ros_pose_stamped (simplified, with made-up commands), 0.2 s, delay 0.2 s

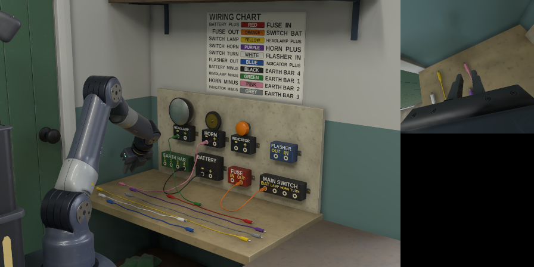R 550 290 856, 11 63 -76, 99 -17 0, 22. Base. Camera -749 -1180 1432, 74 63 -22, 65 -76 0
pose: {position: {x: 0.5498, y: 0.2896, z: 0.8559}, orientation: {x: -0.718, y: -0.606, z: -0.263, w: 0.220}}
gripper: {position: 0.0223}
base: {forward: 0.0000, left: 0.0000, turn_left: 0.000}

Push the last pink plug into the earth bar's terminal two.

pose: {position: {x: 0.5531, y: 0.3051, z: 0.8329}, orientation: {x: -0.669, y: -0.659, z: -0.243, w: 0.242}}
base: {forward: 0.0001, left: 0.0000, turn_left: 0.000}
